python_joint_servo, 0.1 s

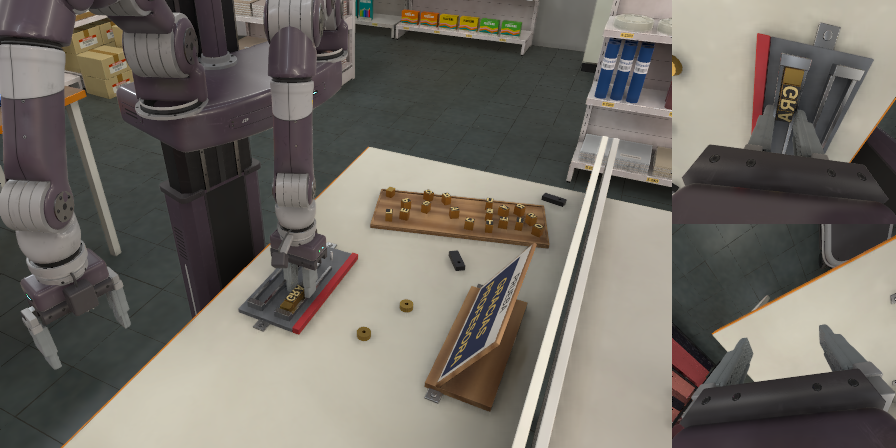R joints 55 39 25 91 0 26 -55, 293 -521 173, -1 1 -100, 0 100 1, 94. L joints -52 70 9 86 0 15 158, 317 -134 34, -1 1 -100, -96 -27 0, 29. Torso joints 891. Base. Camera 945 -686 751, -57 59 -57, 73 69 -2
right.servo_j([0.957, 0.679, 0.428, 1.589, -0.002, 0.452, -0.956])
right.gripper.move(0.094)
left.servo_j([-0.899, 1.229, 0.163, 1.496, -0.008, 0.264, 2.754])
left.gripper.move(0.029)
torso.move(0.891)
base.move(0.000, 0.000, 0.000)

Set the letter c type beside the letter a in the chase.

left.servo_j([-0.899, 1.209, 0.164, 1.511, -0.008, 0.268, 2.753])
